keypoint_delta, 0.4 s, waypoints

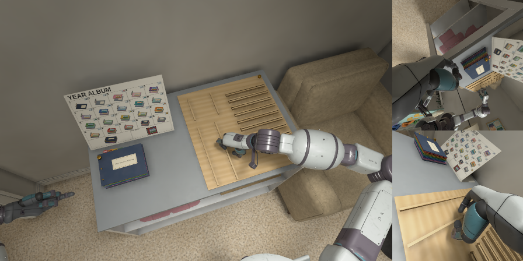R 152 1015 396, -1 100 2, -83 -2 55, 14, tips 24 34 133, 26 83 135, 8 55 92. L -528 907 168, 94 -18 29, -18 -98 -5, 0, tips 44 -96 117, 40 -136 150, 8 -50 80. Base. Camera 1080, 0 90 44, 100 0 0

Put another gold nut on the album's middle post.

R646514508508500497500501501t500500500i500500500m500500500 L500500500t500499500i500500500m500500500 B500500500
